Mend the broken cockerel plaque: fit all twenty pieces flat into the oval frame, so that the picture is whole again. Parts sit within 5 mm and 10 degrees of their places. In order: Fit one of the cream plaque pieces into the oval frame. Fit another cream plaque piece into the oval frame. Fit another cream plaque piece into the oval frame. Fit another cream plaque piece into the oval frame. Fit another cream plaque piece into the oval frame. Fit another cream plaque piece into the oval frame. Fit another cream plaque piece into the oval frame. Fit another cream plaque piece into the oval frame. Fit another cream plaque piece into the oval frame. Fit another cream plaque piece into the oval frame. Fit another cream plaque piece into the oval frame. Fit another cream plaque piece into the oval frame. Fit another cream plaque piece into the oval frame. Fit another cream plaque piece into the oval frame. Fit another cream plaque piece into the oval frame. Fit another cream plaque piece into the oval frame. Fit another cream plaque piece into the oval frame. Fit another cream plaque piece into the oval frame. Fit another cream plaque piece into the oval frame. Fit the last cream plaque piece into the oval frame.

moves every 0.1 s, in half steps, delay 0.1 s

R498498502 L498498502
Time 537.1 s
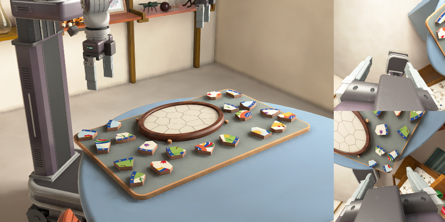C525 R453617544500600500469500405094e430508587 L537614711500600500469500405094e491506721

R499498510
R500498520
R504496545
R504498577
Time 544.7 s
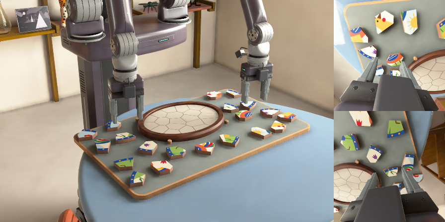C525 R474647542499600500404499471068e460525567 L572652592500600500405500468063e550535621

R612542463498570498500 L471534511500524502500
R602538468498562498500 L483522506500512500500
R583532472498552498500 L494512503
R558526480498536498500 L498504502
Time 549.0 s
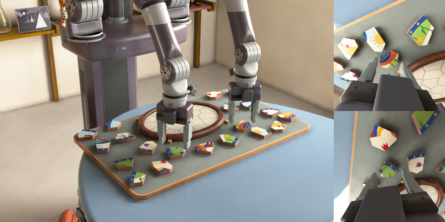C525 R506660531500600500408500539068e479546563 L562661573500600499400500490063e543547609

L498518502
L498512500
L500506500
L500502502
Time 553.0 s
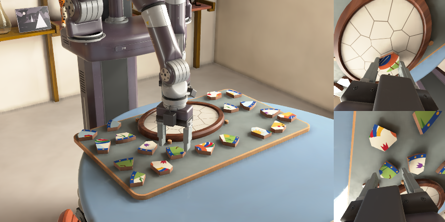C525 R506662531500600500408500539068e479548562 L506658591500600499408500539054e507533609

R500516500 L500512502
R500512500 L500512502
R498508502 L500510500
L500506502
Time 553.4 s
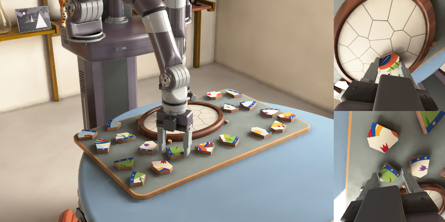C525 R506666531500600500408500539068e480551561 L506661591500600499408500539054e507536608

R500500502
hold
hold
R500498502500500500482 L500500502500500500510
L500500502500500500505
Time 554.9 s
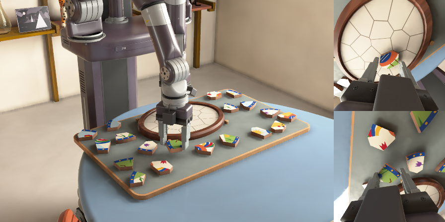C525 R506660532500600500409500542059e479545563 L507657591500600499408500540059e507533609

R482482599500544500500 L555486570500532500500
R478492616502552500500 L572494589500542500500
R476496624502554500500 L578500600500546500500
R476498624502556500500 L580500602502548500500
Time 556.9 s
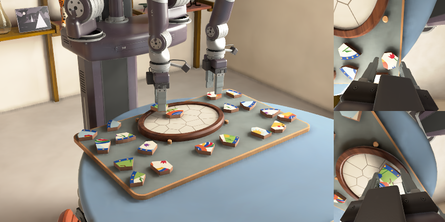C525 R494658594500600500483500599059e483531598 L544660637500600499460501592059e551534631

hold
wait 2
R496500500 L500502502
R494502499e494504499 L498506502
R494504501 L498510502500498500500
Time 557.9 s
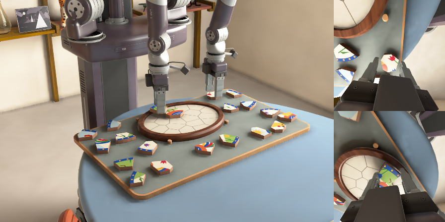C525 R494660593500600500483500599059e483533598 L544663637500600499459501591059e552537630

R500510500 L498506502
R500506502 L498502502
R498502502 L498502500
R498500500 L498500500
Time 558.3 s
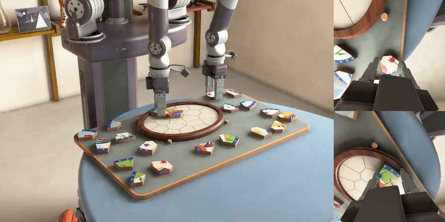C525 R494662594500600500483500599059e484535597 L544665637500600499459501591059e553539630

hold
hold
R498498502500500500510 L498498502500500500480
R498498502500500500505
hold
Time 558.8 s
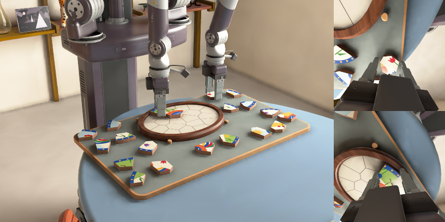C525 R494663593500600500483500599070e484536597 L544665637500600499459501591055e553540630

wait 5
R498500500
hold
hold
hold
R498492500 L498488500
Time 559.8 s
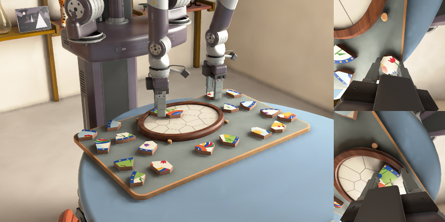C525 R494663593500600500483500599064e484536597 L544665637500600499459501591048e553540630

R498484500 L498478500
R496476498e480482504 L494464495
R495472491e472478501 L489456489500496500500
R491474465500498500500 L473458469500486500500
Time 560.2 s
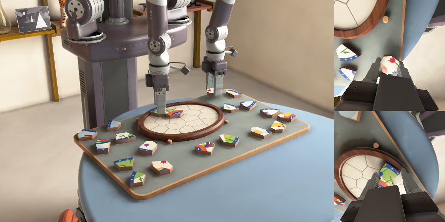C525 R494659593500600500483500599064e482533598 L544660636500600499459501591048e551535631

R491480433 L455468445500478500500
R486488398500498500500 L439482422500472500500
R483494372500496500500 L428492411500466500500
R478498357 L421498404500462502500
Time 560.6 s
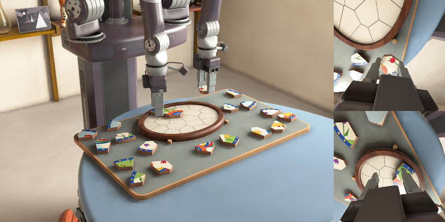C525 R492656577500600500482500598064e476531590 L534655624501600500444501583048e537528624

R478498355498496500500 L421500404498462502500
R478498355 L423498404498462502500
R480498355498496502500 L423500406498462500500
R480500355498496502500 L423498404500464500500
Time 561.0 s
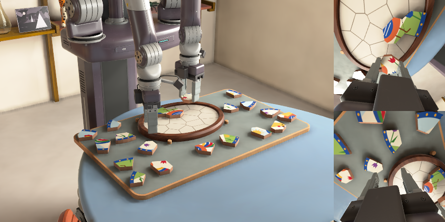C525 R487656547501600501479499598064e469534572 L517655604500600500424500564048e518529615

R480500353498496502500 L423498404500464500500
R480504357498496500500 L428500414498466502500
R481510363496496500500 L439502426498470502500
R484514382496496500500 L455504445498478502500
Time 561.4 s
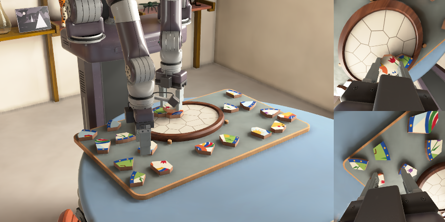C525 R483656516500600502477499597064e464544558 L502655585500600500410501544048e505532609

R488516402 L470508463500484502500
R491514433 L484508480
R494512459498498502500 L495506493
R498508482
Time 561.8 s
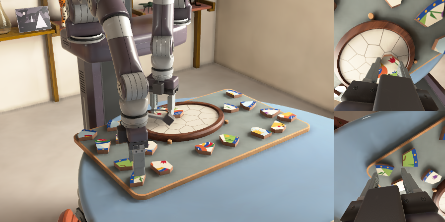C525 R481660498500600501475499597064e461557548 L496656577500600500406500535048e500536607

R501504494 L500500502
hold
hold
hold
hold
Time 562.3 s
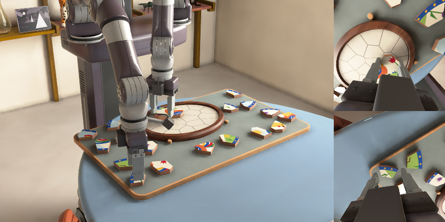C525 R481661496500600501474499597064e460560547 L496657577499600500406500535048e500536606

hold
R504496504 L502498504
hold
R502496504
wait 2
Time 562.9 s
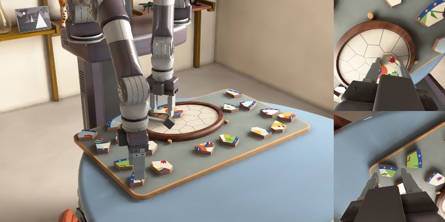C525 R481661496500600500474499597064e461560547 L496657577499600500406500535048e500536606

R500500502 L500498502498498500500
R500504502 L500500504
R500508502 L500504504500498500500
R500512502 L500508504
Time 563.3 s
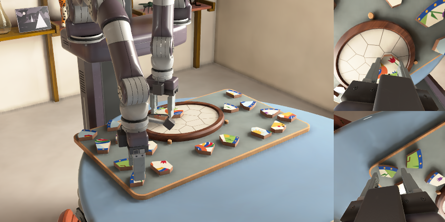C525 R481662496500600501474499597064e461560547 L496657578500600499406500534048e500536606

R500514502 L500512502
R500514502 L500512504
R500510502 L502512504
R500506502 L502510504
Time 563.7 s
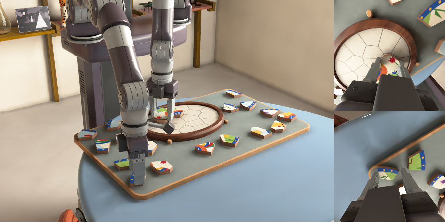C525 R481665496500600501474499597064e461563546 L496660578500600500406500534048e500539605

L500506502
L500502502
R500498502
R500498502498500500482 L500500502500500500510
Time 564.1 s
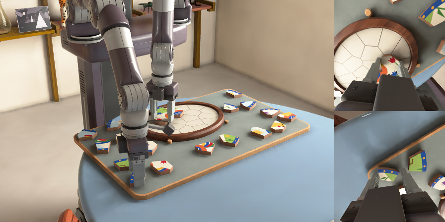C525 R481666496500600500474499597064e461564546 L496662578500600499406500534048e500540604

L500498502500500500505
hold
hold
hold
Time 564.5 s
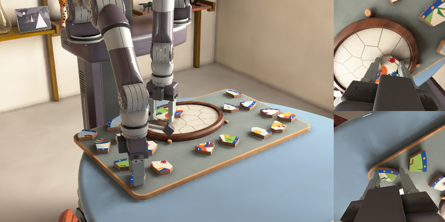C525 R481666496500600500474500597055e461563546 L496662578500600500406500534053e500540604

hold
R500488504 L502492502
R500476504 L502484502
R501462510 L502474502
R502454520500502500500 L506470503
R503456551500504500500 L529472507500506500500
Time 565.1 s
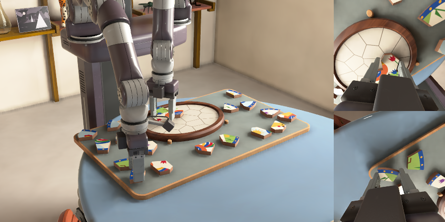C525 R481662497500600500474500597055e461560547 L496659578500600499406500534053e500538606

R506466583502506500500 L557478510500512500500
R507480613502508500500 L591486513500518500500
R509490634502510500500 L619494514500524500500
R508496645502510500500 L635498517500526498500
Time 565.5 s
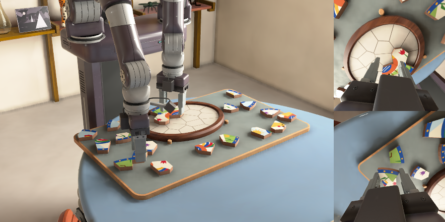C525 R482655512500600499478501598055e462546555 L508654579499600499409500541053e508534608

R508498645502510500500 L639498518500526498500
R507500647502512500500 L641498518498528498500
R508500645502512500500 L641500516498528498500
R507500647502510500500 L643500516500528498500
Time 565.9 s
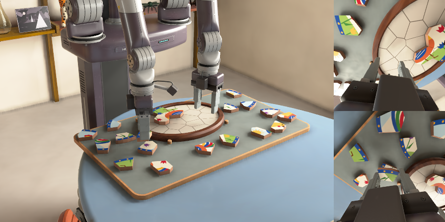C525 R484655542500600499486501599055e465535568 L536654582499600499419500558053e528534611

R508498641502510500500 L641500516500528496500
R507500627502510500500 L639500518500528496500
R507502611502508500500 L641500518500528498500
R504506585502506500500 L639504516500528498500
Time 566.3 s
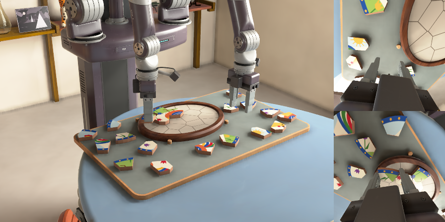C525 R485655570500600499494501600055e471530583 L566654585499600499432500573053e546539616

R502508559502504500500 L631510515500526496500
R501508532 L615514513500524496500
R501506514 L596516509498520498500
R500504504 L566514507498514498500
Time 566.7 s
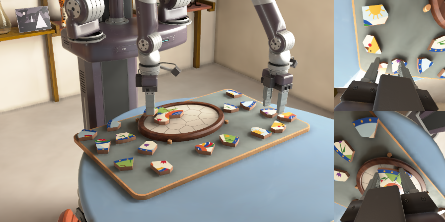C525 R486657583500600500496500600055e475530591 L593656588499600500447500585053e560548622

R498502502e494506503 L540512506500508496500e514522503
Re494504503 L520506502e508520501
L506502501
hold
